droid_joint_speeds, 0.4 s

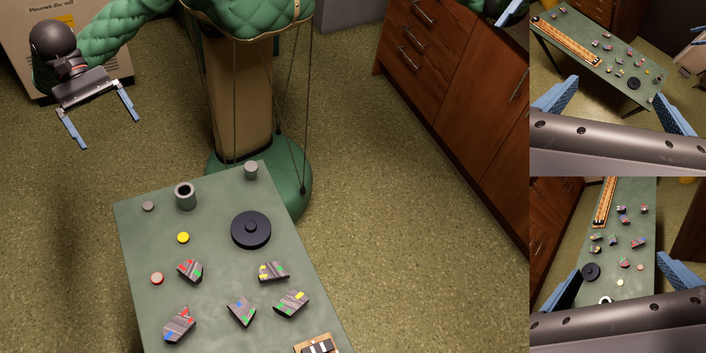R joints -22 45 61 137 -104 84 2, 467 -607 392, 80 13 -59, 13 -99 -4, 110. L joints 72 28 -33 107 -88 89 -3, 741 35 623, 19 -76 -62, -96 -26 3, 110. Torso joints 803. Camera 1204 -659 1125, -51 30 -80, 50 87 0

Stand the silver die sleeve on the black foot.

[-0.01, -0.01, -0.32, -0.18, -0.17, -0.19, -0.18, 0.31, 0.00, 0.00, 0.00, 0.00, 0.00, 0.00, 0.00, 0.00, 0.000]
